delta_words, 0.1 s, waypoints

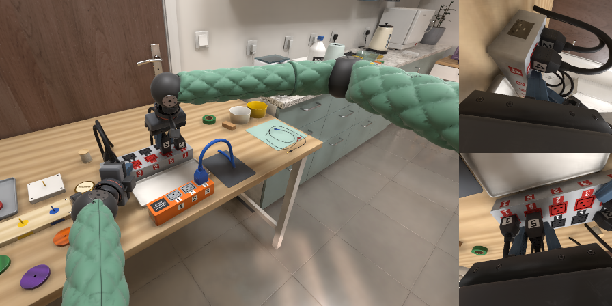R -197 415 632, -23 93 28, -77 0 -63, 33. L -286 450 531, -6 23 97, -1 -97 23, 0. Camera 511, 2 59 81, 100 -4 0

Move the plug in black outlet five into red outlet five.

R left 1 down 7 near 1 tipaway 0 close 13 L down 21 away 3 tipnear 3
